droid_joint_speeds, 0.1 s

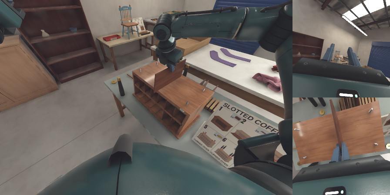R joints 112 33 -109 92 86 -94 116, 532 -225 376, 21 -37 -90, -87 -49 0, 5. L joints 71 68 -53 129 -12 -50 86, 521 260 667, 89 -9 46, -10 -100 0, 42. Torso joints 383. Base. Head -11 47. Camera 107 -15 650, 67 -13 -73, -18 -98 0

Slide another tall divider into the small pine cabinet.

[0.08, 0.01, 0.06, -0.03, 0.06, -0.10, -0.07, 1.00, 0.00, 0.00, 0.00, 0.00, 0.00, 0.00, 0.00, 0.62, 0.000, 0.000, 0.000, 0.00, 0.00, 0.00]
